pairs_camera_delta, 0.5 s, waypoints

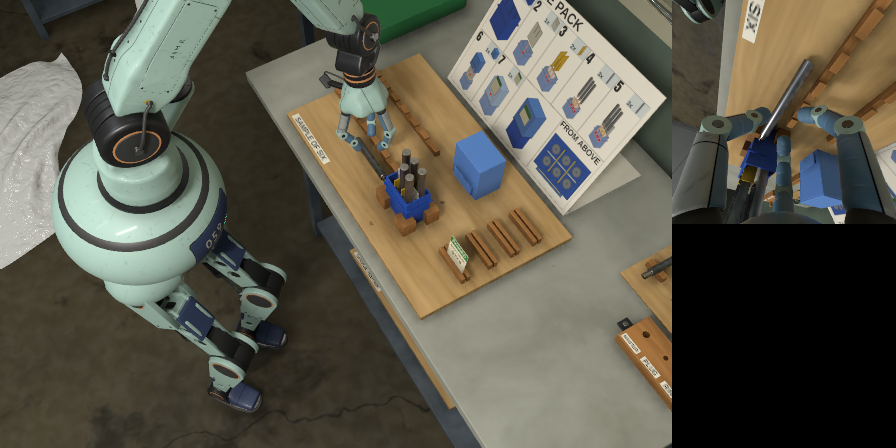R 68 -168 1471, 15 67 73, 91 -38 16, 36, tips 0 -26 147, 23 13 146, -22 13 147. Base. Camera 2067, -6 -51 -86

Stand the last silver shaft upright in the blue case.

position x=+9 y=+33 z=+37 rotation rx=-1.2 ry=+0.7 rz=+0.1 grip=+1 thumb thumb_x=+0 thumb_y=+0 thumb_z=+0 index index_x=+0 index_y=+0 index_z=+0 middle middle_x=+0 middle_y=+0 middle_z=+0
